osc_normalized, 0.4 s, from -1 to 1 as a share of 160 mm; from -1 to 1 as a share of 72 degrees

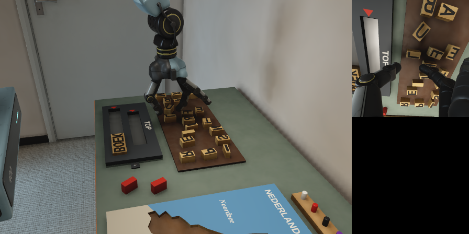R 592 312 66, 4 -1 -100, 100 -5 4, 43, tips 0 -34 175, 30 122 159, 0 32 178, -30 124 157. Camera 285 -516 536, 32 81 -50, 93 -37 1

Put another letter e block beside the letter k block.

[0.228, 0.047, -0.002, 0.009, -0.003, -0.528, 0.44, 0.000, 0.000, 0.000, 0.000, 0.011, -0.011, 0.000, 0.000, 0.000, 0.000, 0.000, 0.000]
